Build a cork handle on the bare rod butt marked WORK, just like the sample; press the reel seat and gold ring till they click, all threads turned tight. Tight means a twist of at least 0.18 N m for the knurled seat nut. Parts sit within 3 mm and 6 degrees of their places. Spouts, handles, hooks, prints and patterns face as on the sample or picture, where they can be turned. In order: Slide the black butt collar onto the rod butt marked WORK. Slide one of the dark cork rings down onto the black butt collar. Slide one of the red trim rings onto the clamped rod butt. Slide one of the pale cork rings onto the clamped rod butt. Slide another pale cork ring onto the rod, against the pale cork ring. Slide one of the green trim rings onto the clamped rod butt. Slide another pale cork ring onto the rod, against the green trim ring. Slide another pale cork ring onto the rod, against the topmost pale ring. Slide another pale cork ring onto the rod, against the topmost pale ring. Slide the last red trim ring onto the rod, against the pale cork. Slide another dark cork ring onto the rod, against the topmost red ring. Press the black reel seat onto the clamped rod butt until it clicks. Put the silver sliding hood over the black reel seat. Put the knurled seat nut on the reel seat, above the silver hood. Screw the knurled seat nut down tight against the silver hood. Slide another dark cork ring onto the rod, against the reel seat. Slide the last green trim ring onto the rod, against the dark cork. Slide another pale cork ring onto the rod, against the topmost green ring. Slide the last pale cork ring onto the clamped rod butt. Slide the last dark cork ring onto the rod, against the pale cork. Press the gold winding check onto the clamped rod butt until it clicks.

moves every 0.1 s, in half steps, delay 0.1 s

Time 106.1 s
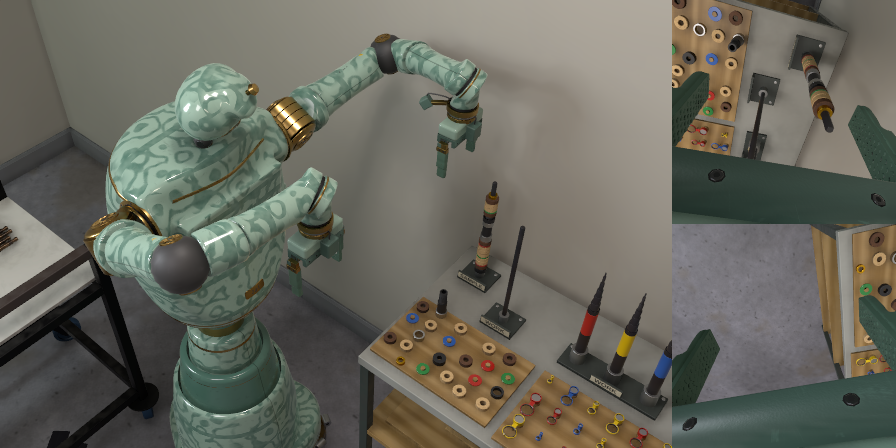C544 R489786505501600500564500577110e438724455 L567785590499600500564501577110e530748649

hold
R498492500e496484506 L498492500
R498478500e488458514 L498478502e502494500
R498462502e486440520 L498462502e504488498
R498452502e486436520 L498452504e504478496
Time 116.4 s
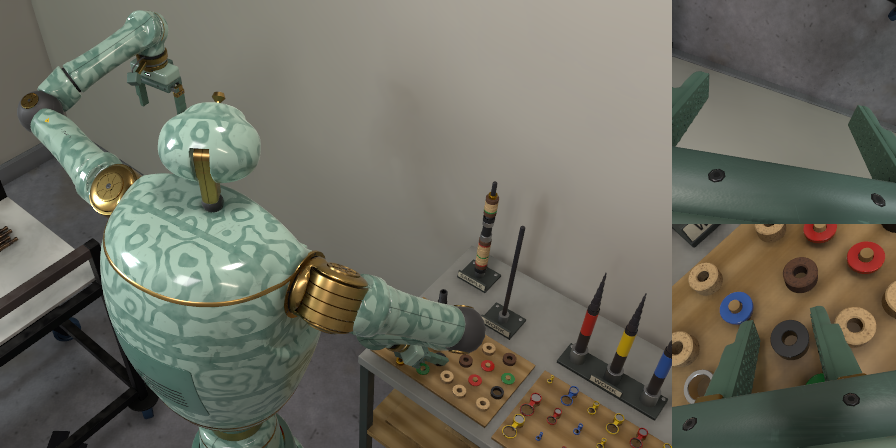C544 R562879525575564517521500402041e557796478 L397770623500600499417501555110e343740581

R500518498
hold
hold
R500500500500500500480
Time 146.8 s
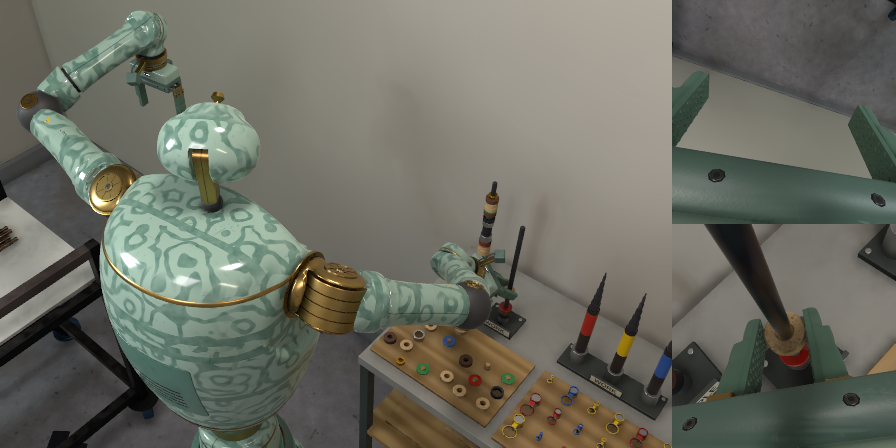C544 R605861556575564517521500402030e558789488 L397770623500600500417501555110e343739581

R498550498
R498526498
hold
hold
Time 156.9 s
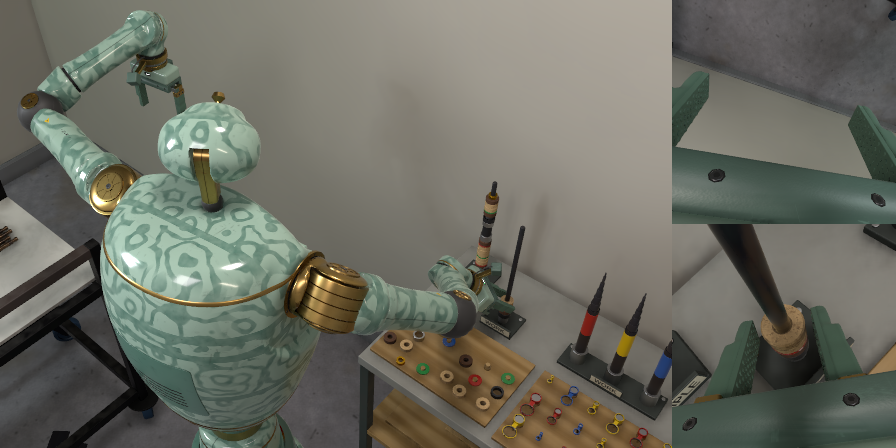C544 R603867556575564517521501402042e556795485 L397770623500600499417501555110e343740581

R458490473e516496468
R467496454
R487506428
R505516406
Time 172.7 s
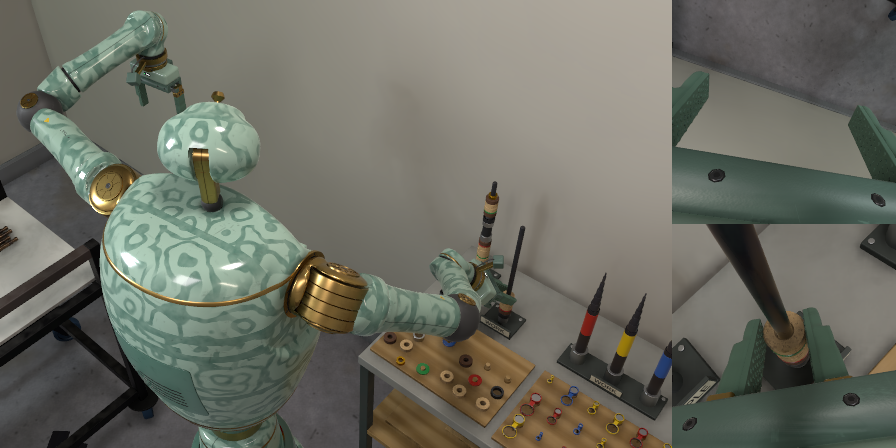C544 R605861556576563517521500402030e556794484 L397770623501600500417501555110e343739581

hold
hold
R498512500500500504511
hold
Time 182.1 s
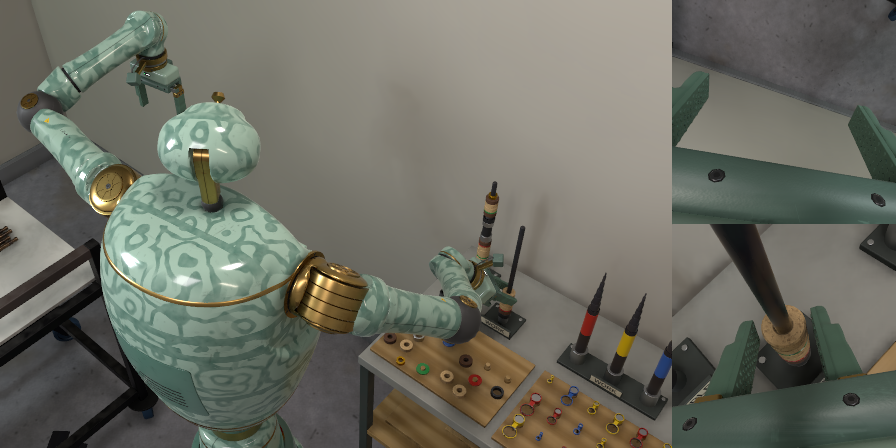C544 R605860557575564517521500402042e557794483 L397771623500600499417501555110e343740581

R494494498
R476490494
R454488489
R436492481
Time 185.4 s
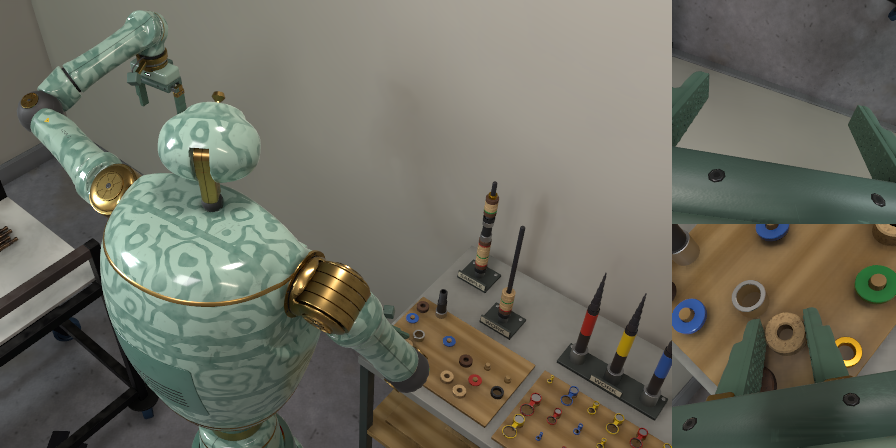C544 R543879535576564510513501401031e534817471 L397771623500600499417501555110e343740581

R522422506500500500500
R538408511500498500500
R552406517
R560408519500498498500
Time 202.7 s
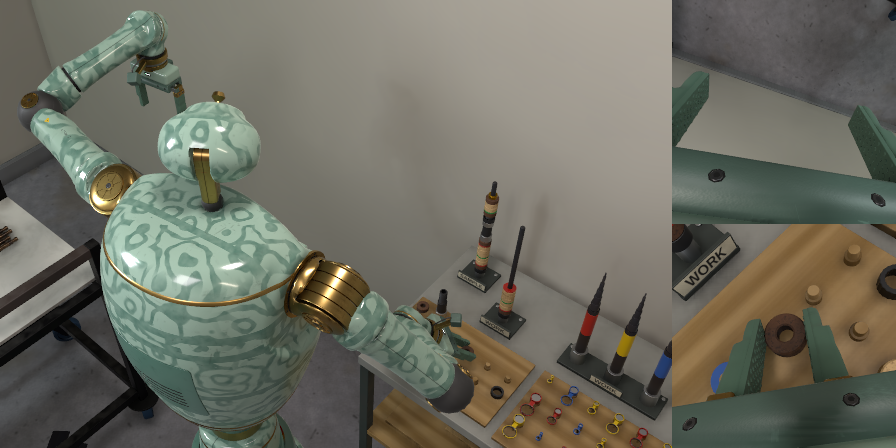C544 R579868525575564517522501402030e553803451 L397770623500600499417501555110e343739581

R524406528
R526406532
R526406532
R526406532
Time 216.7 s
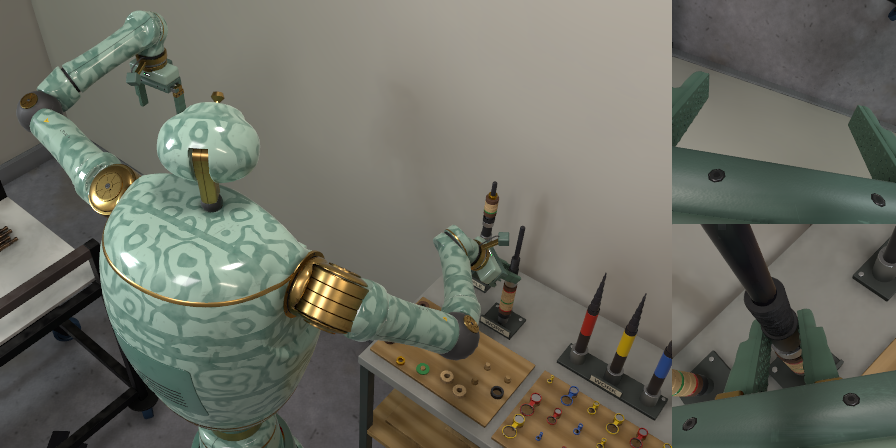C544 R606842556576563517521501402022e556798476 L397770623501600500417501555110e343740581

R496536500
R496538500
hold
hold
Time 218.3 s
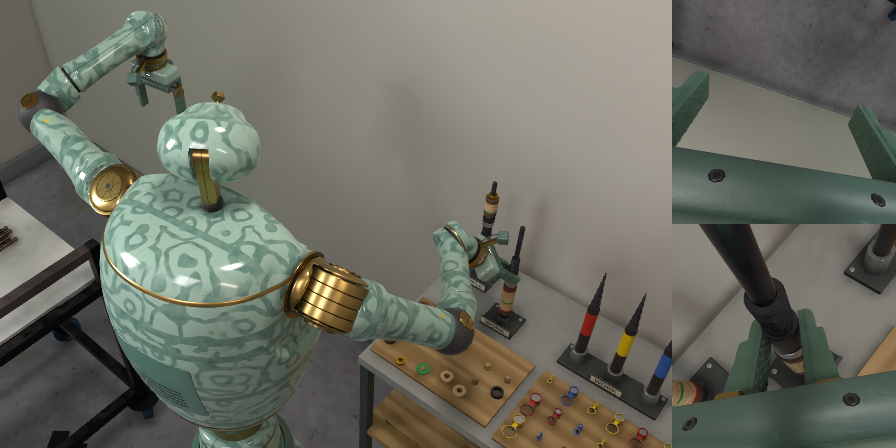C544 R606843556576564510512501401023e554799480 L397770623500600499417501555110e343740581

hold
hold
R504504504498504500511
R504506504
hold
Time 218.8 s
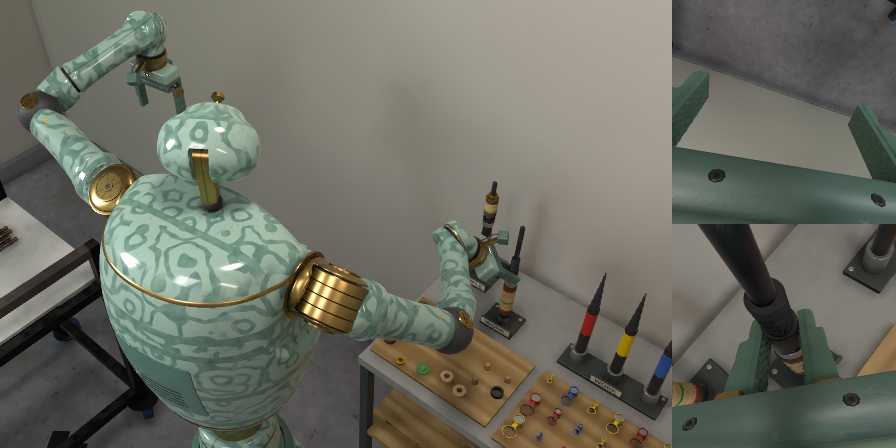C544 R606843557576565509511501401033e553799481 L397770623500600500417501555110e343740581

R498500498
R476498496
R454498495
R438508489500498500500
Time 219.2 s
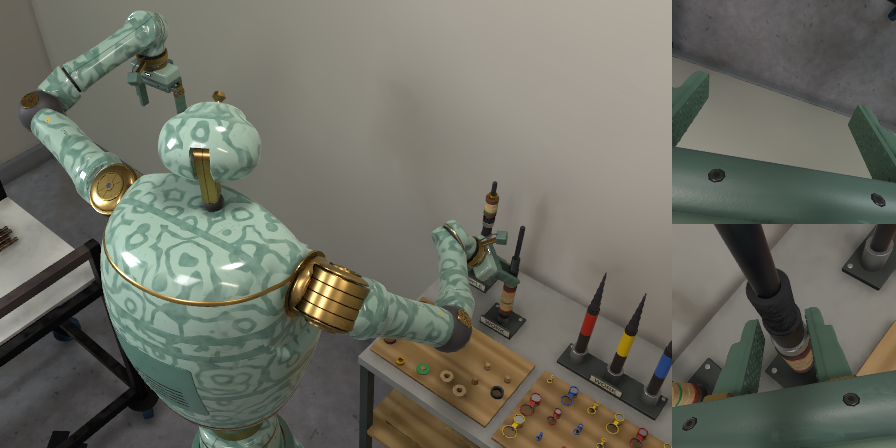C544 R603844557576565508510500401033e551801480 L397770623500600499417501555110e343740581

R428522485500498500505
R422538481500496500500
R420548479500494500500
R420552475500494500500
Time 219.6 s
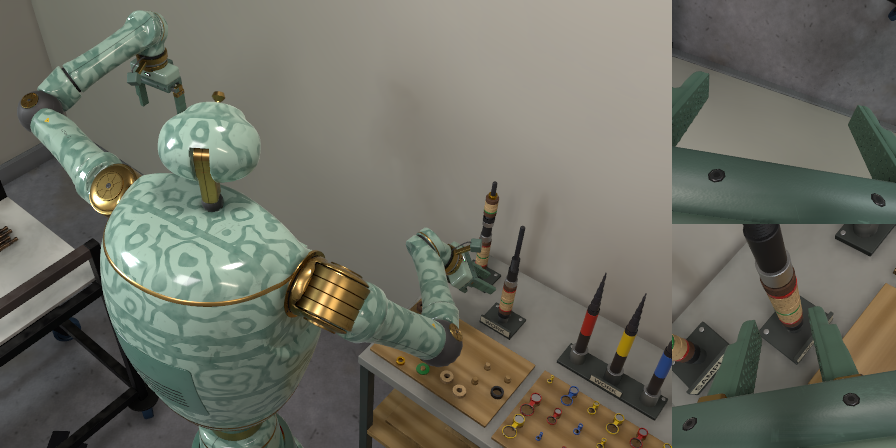C544 R587850553576565510513500401038e546808475 L397771623500600499417501555110e343740581

R418554475500494500500
R418556477500494500500
R420556477500494500500
R420554477500494500500
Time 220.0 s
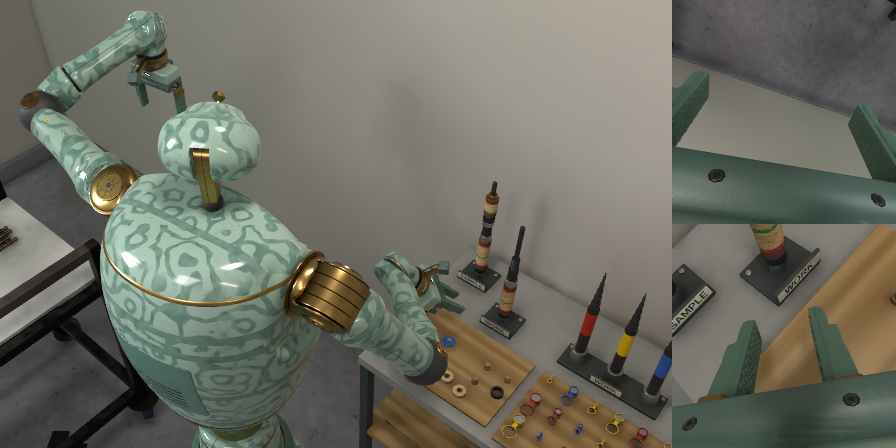C544 R569862548575564514518500402038e538815470 L397771623500600499417501555110e343740581

R422552477500494500500
R436542481500496500500
R454530487
R476516492500498500500
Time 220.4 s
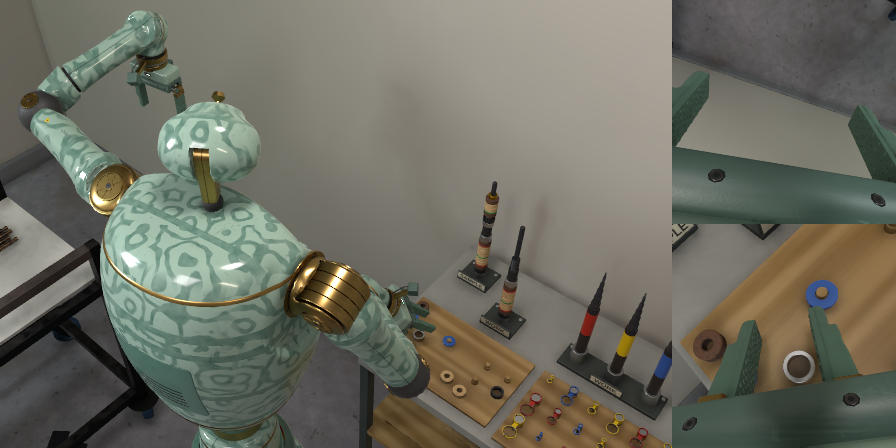C544 R553873544575564516521500402038e531819468 L397771623500600499417501555110e343740581

hold
hold
hold
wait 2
R500516496
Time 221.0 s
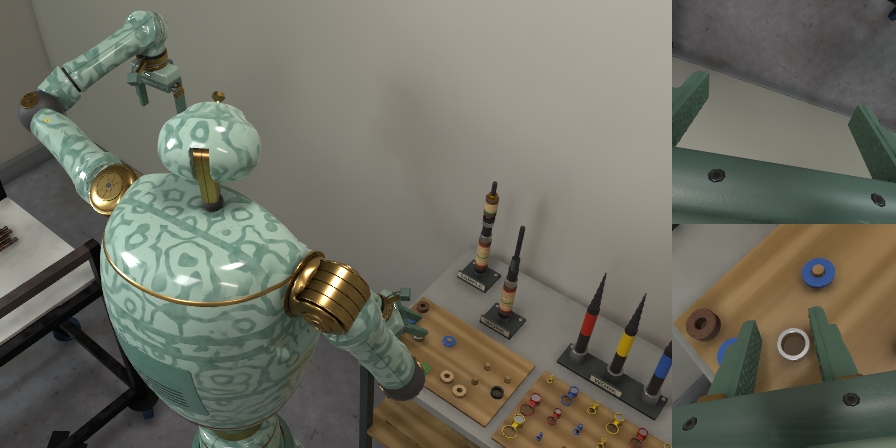C544 R552874544575564517522500402038e530819467 L397771623500600499417501555110e343740581

R498530494
R496532496
R498528498e500498512
R500516500
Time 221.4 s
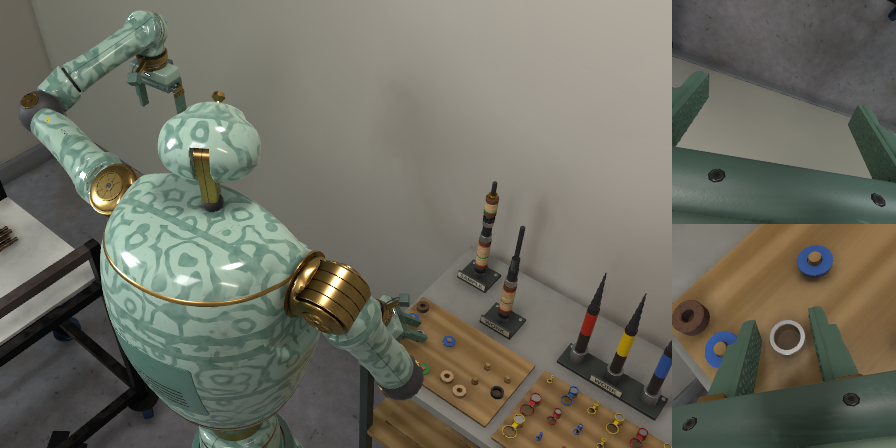C544 R551880543575564517522500402038e529820469 L397771623500600499417501555110e343740581

hold
hold
R500500498500500500479
hold
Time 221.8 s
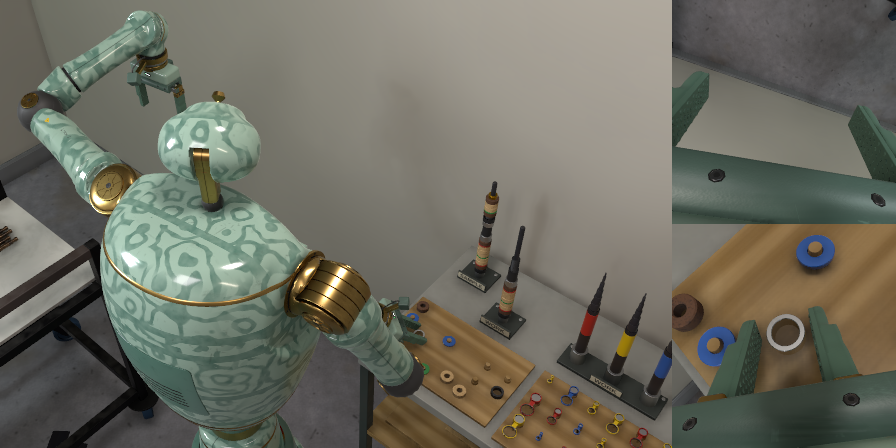C544 R551881543575564517522500402038e530819469 L397771623500600499417501555110e343740581

hold
hold
R500496500
R500474500
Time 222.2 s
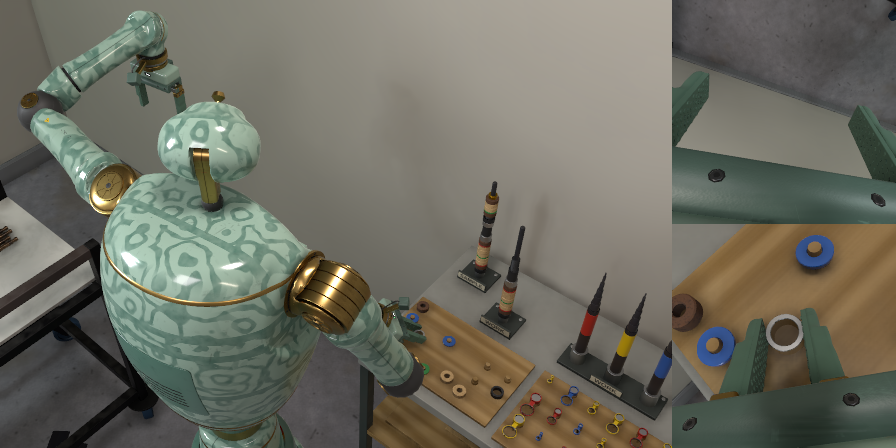C544 R551881543575564517522500402027e530819469 L397771623500600499417501555110e343740581

R504446500
R518422504
R532408508
R544404511
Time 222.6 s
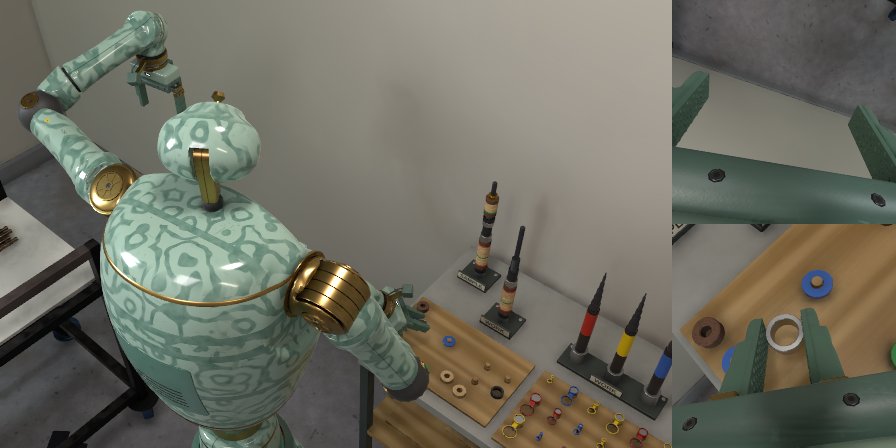C544 R555865544575564517522500403027e533818466 L397771623500600499417501555110e343740581

R552406513
R554408513
R554410513e532478512
R556408513e532476516
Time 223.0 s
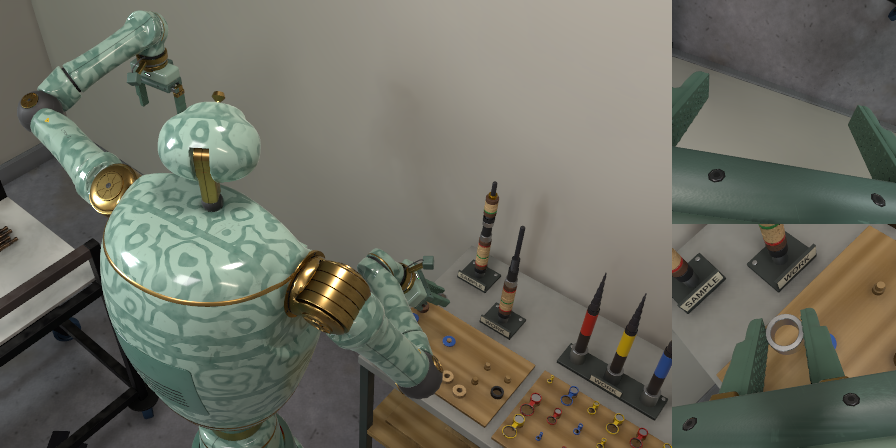C544 R566845546575564517522500403027e540814466 L397771623500600499417501555110e343740581

R556408513e528476520
R554410513e526476524
R554410515500500500500e526476528
R554408515e524474530
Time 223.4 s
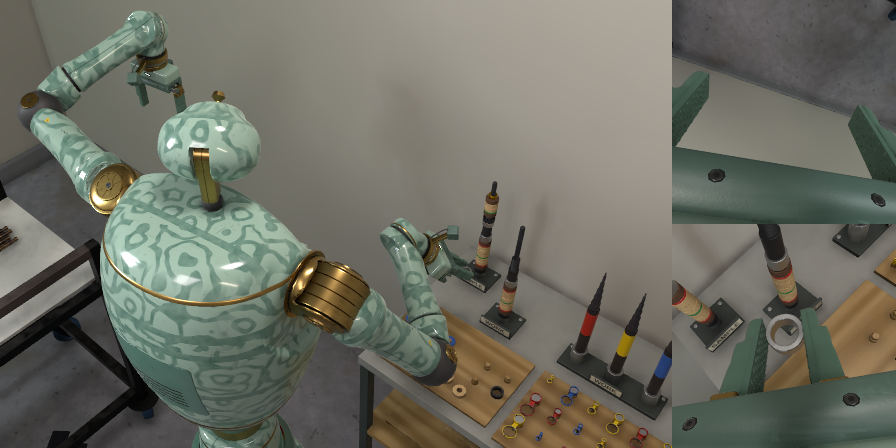C544 R578825549575564517522500403027e546809471 L397771623500600499417501555110e343740581

R554408513e524470532
R554408513e524466534
R554410513e524464536
R552416513e526460536
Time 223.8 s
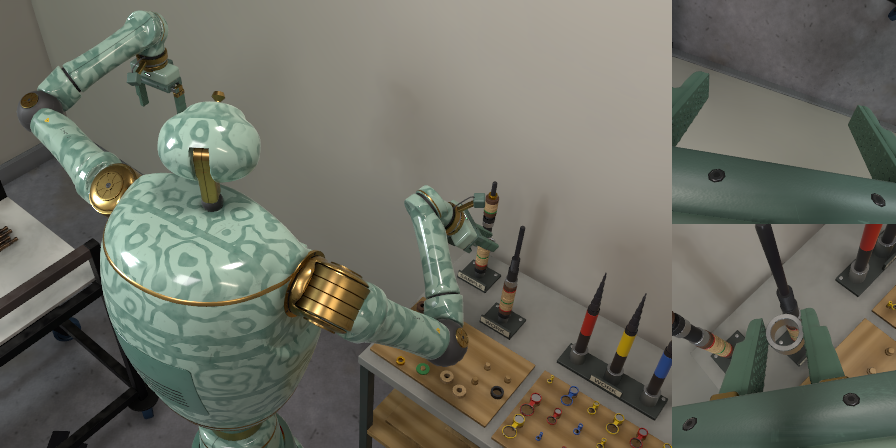C544 R590805552575564517522500403027e552802478 L397771623500600499417501555110e343739581

R554426513500500500500
R558454513
R558486513
R540510507
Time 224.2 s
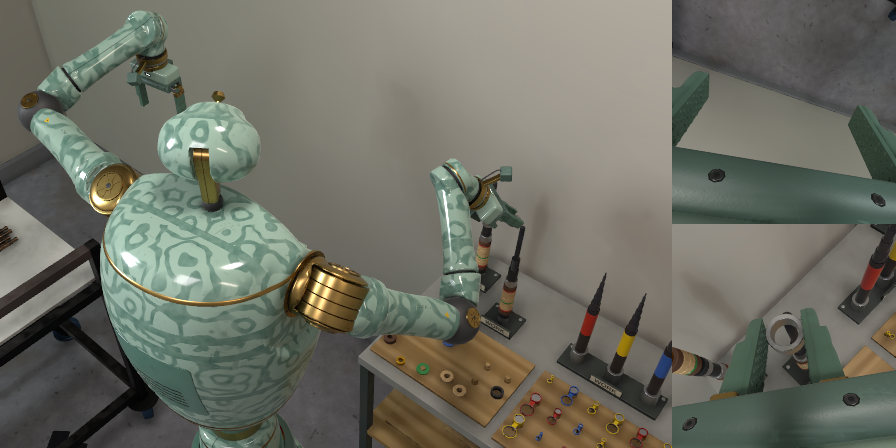C544 R602794555574565517522500402027e558793482 L397771623500600499417501555110e343740581

R520520504
R506516500
R500506500
hold
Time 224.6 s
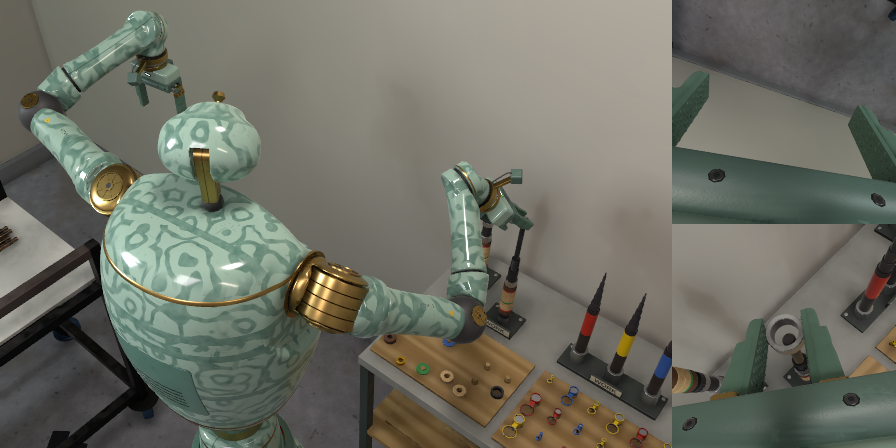C544 R605797556575564517522500403027e559792481 L397771623500600499417501555110e343740581

hold
R502506500
R502514502
R502528500
R500544498
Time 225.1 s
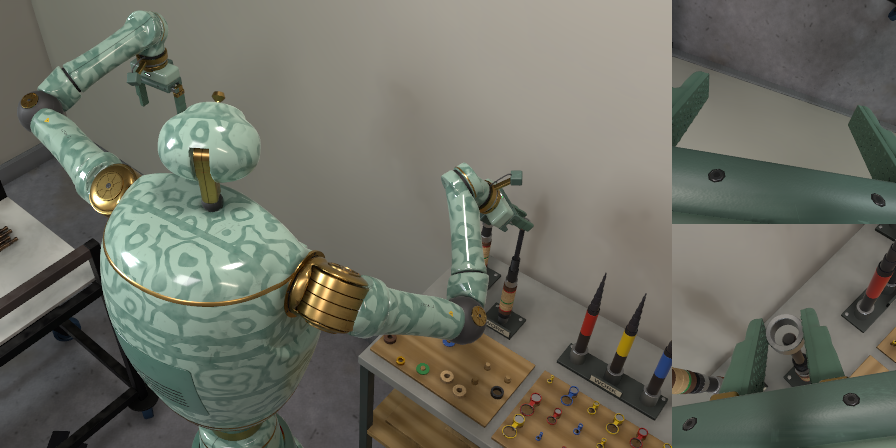C544 R605800556575564517522500403027e559793480 L397771623500600499417501555110e343740581

R500566498
R500580498
R498574500
R498562500
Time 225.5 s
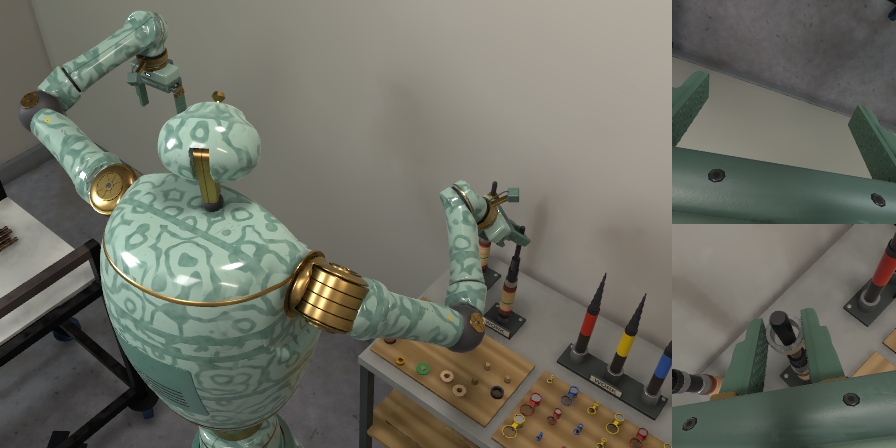C544 R606815556575564517522500402027e557796477 L397771623500600499417501555110e343740581

R498544500
R498528498
R498514498
hold
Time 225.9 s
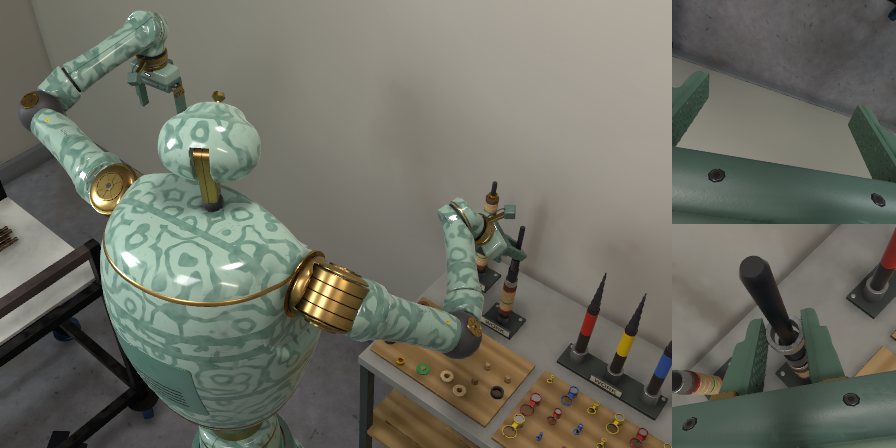C544 R606823556575564517522500403027e556798476 L397771623500600499417501555110e343740581

hold
hold
R500500498
R500506498
R500510498
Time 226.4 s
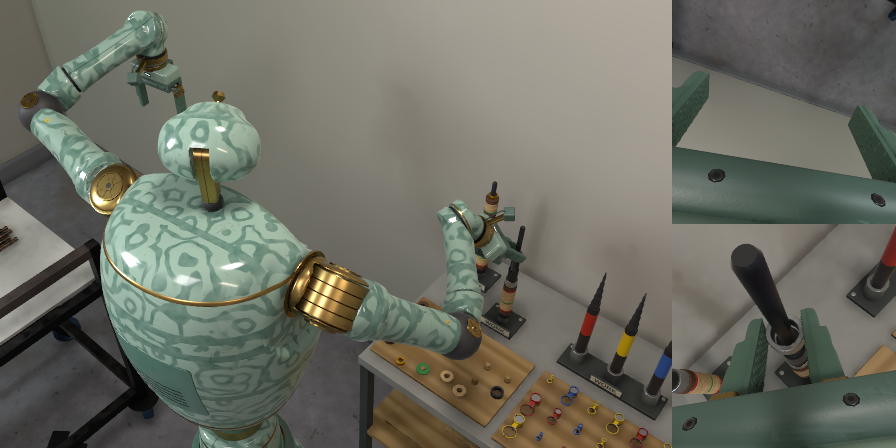C544 R606824556574565517522500403027e556798475 L397771623500600499417501555110e343740581

R498512500
R498508500
hold
R500500498
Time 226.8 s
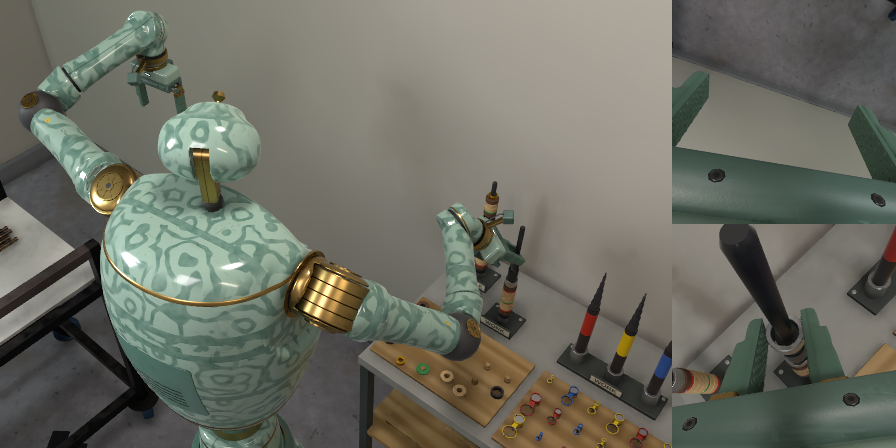C544 R605826556574565517522500403027e556798475 L397771623500600499417501555110e343740581

hold
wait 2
R500514500
R500532500
R498538498
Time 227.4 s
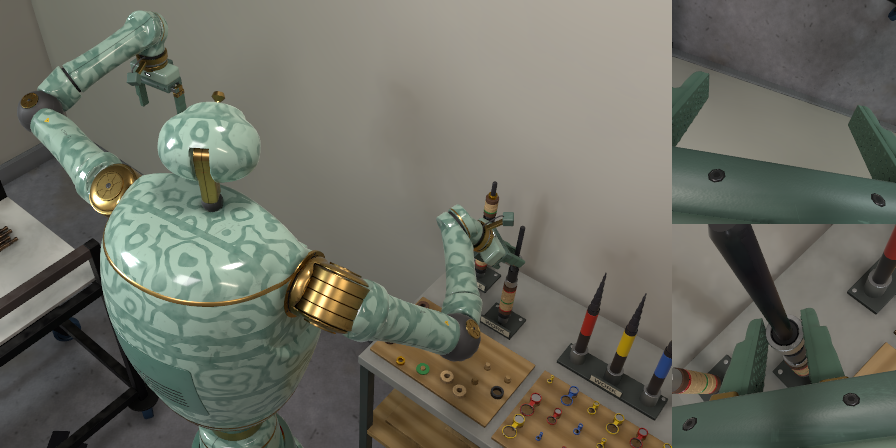C544 R605830556574565517522500403027e555799475 L397771623500600499417501555110e343740581

R500532498
R500518500
hold
hold
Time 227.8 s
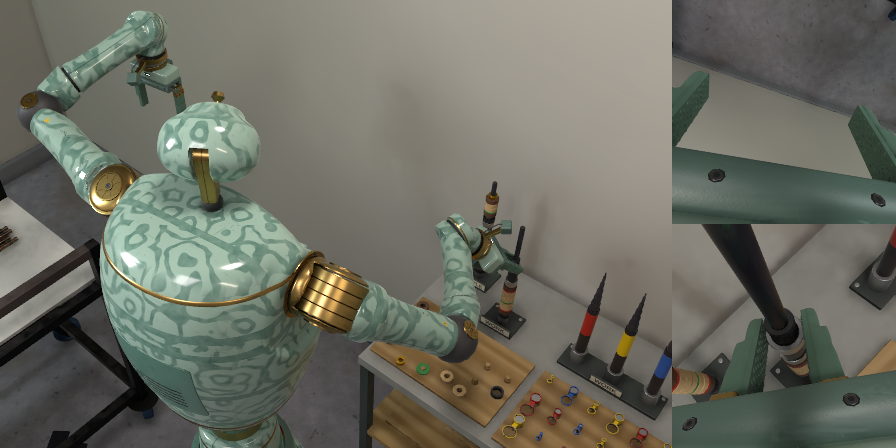C544 R606833556575564517522500403027e555799475 L397771623500600499417501555110e343740581

hold
R498506498500500502512
hold
hold
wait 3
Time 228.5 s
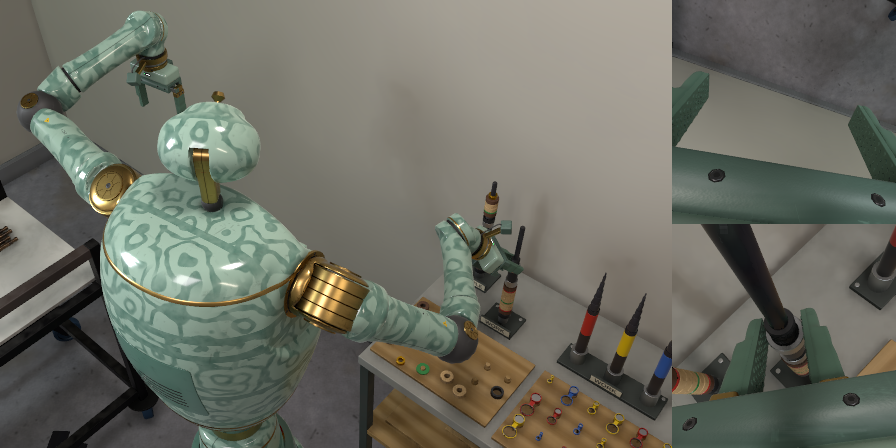C544 R605834556575564517522500403039e555800475 L397771623500600499417501555110e343740581

hold
hold
R488498496
R468498492
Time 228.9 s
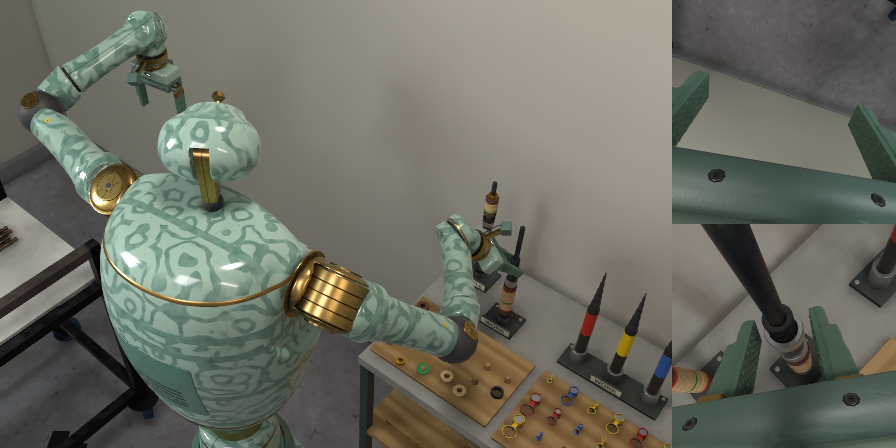C544 R604834556574565517522500403039e555800475 L397771623500600499417501555110e343740581

R456504483
R456514469
R467530450
R483546432
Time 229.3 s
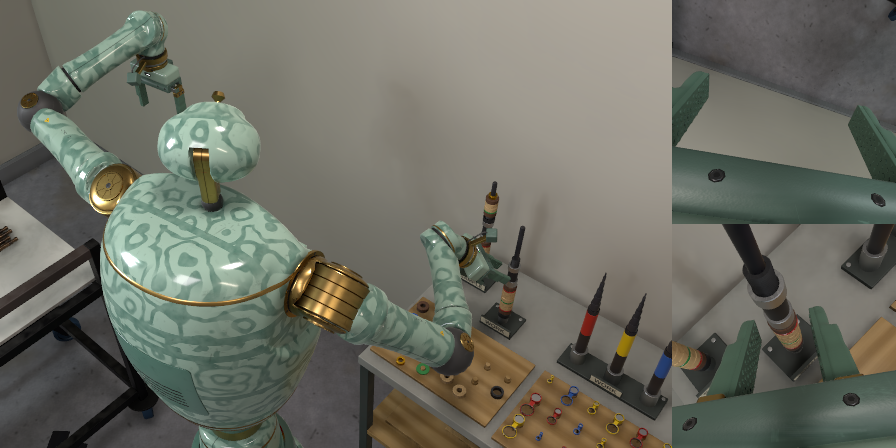C544 R595838549574565517522500403039e552804467 L397771623500600499417501555110e343740581

R495556420
R499560416
R497560416
R497560418
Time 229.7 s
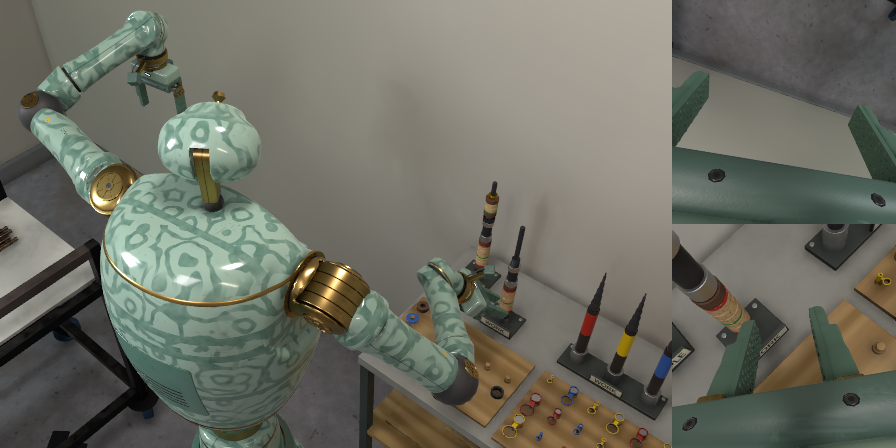C544 R594851532574564517522500403039e553804451 L397771623500600499417501555110e343740581

R497560418
R499560416
R497558416
R497558418
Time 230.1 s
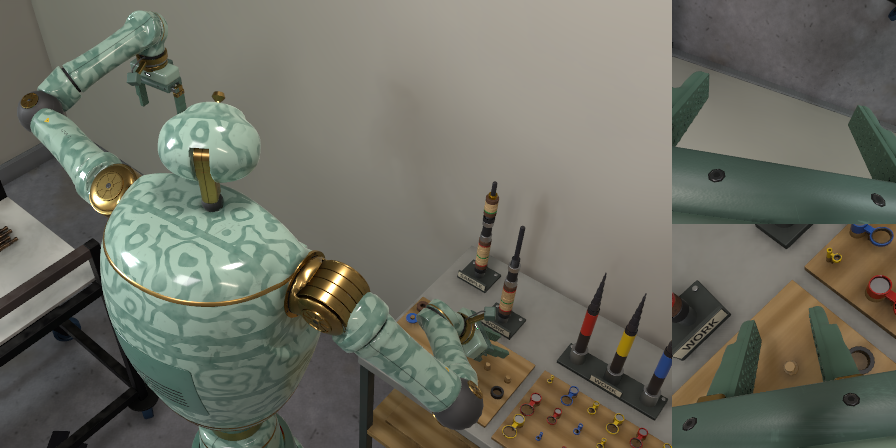C544 R594864514574565517523500403039e552801437 L397771623500600499417501555110e343740581

R497552428
R497540444
R500524464
hold
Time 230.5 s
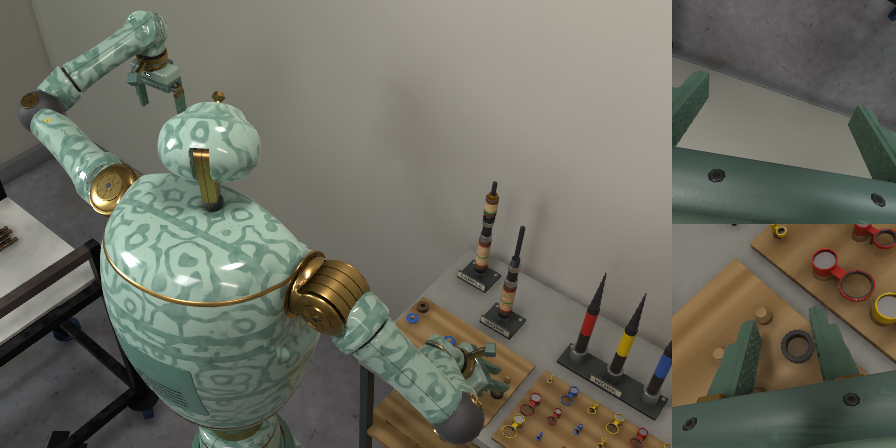C544 R594873501574564517523500403039e552799431 L397771623500600499417501555110e343740581

hold
hold
hold
R498518502
R498534504
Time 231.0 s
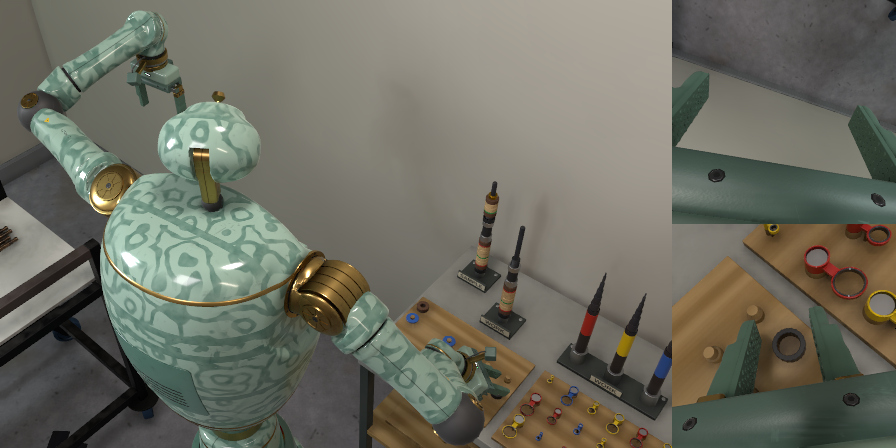C544 R594873501574565517522500403039e551799432 L397771623500600499417501555110e343740581

R498536502
R498530500
R500518500
hold
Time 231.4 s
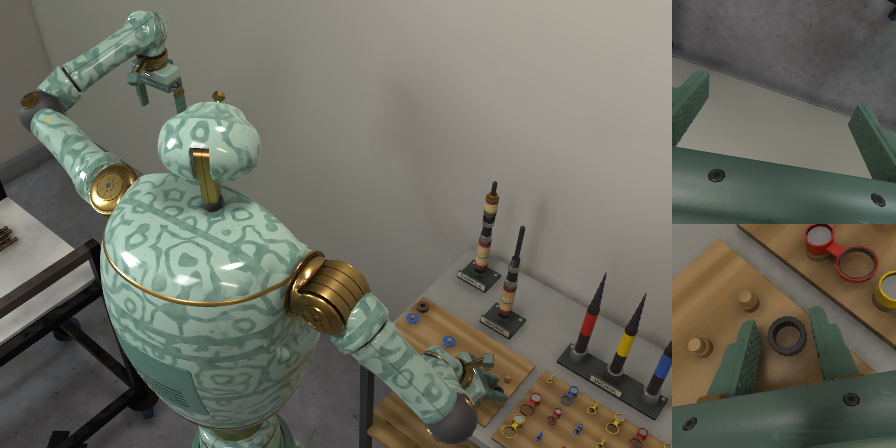C544 R593881502574565517522500403039e549803434 L397771623500600499417501555110e343740581

hold
R500498500500500500479
hold
hold
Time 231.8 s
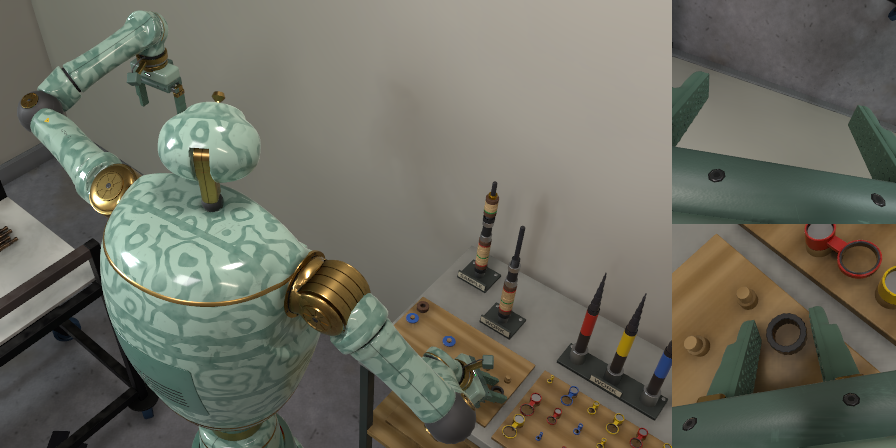C544 R593881502574565517522500403028e549803434 L397771623500600499417501555110e343740581

hold
R500496500
R500474500
R500446502
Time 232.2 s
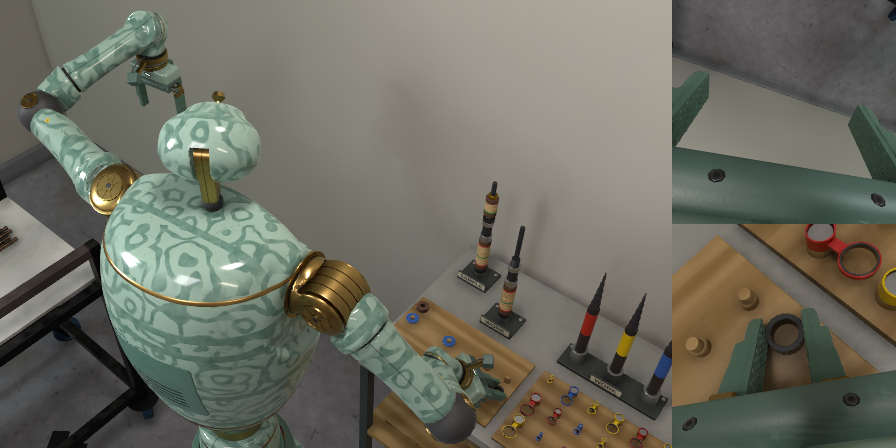C544 R593879502574565517522500403028e550802433 L397771623500600499417501555110e343740581

R504422516
R508408532e528468500
R511406544
R513408552
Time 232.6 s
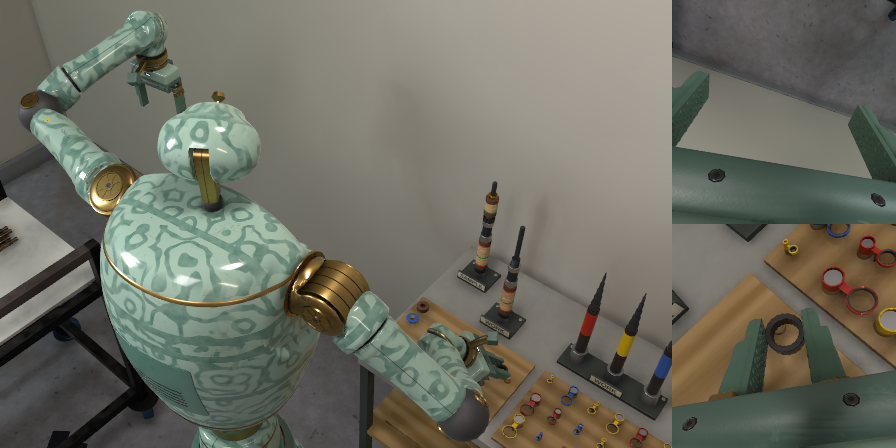C544 R594860508574565517523500403028e555795432 L397771623500600499417501555110e343740581

R513408554
R513408554
R513408556
R513410556
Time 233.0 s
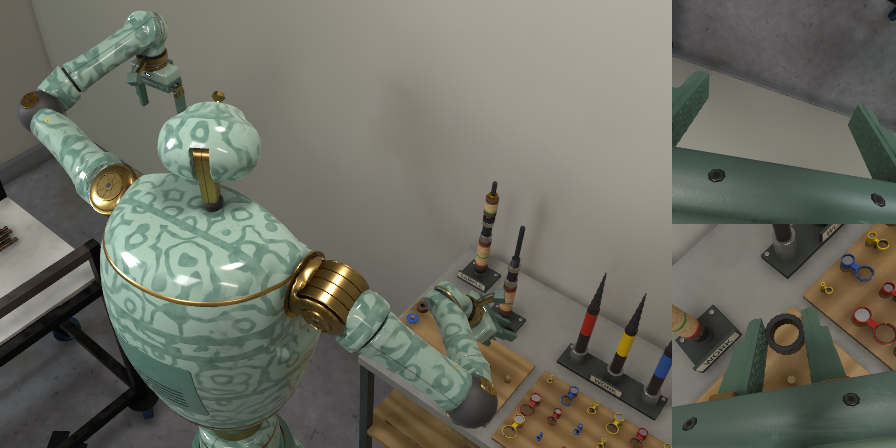C544 R597840520574565517523500403028e558794439 L397771623500600499417501555110e343740581

R513410556
R513410556
R511410556
R511408556
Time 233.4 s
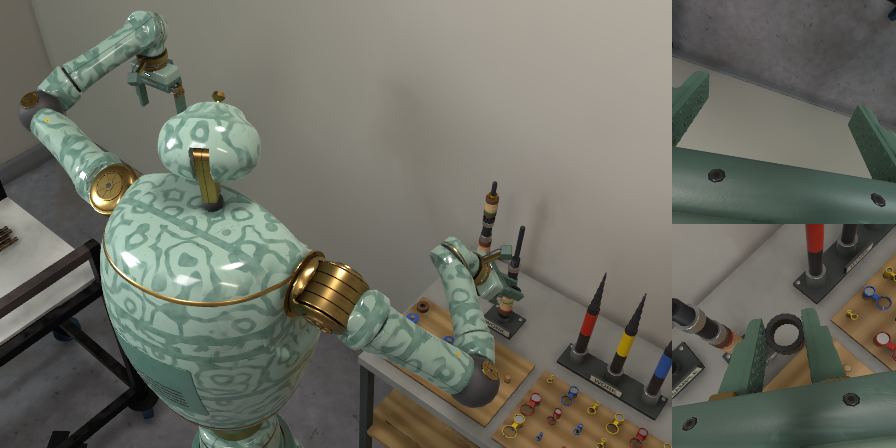C544 R600820532574565517522500403028e561795451 L397771623500600499417501555110e343740581

R511408556
R511410554
R511416554
R513426556
